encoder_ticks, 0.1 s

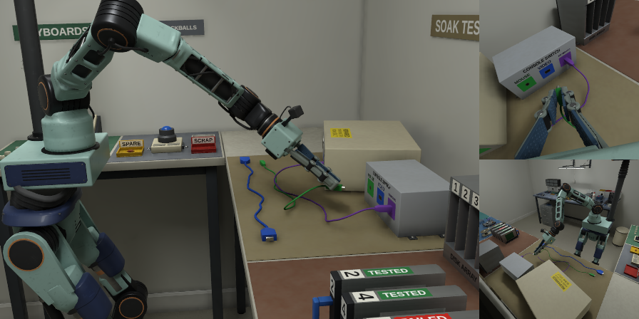R joints -123 -58 -123 108 48 -44 105, 682 -220 93, 70 -34 -63, -43 -90 1, 12. Torso joints 379. Camera 387 -1313 481, 7 96 -28, 100 -8 -3
652,1390,648,3273,2599,1546,3247,12,379

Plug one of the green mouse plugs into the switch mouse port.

676,1380,645,3260,2546,1693,3164,0,380
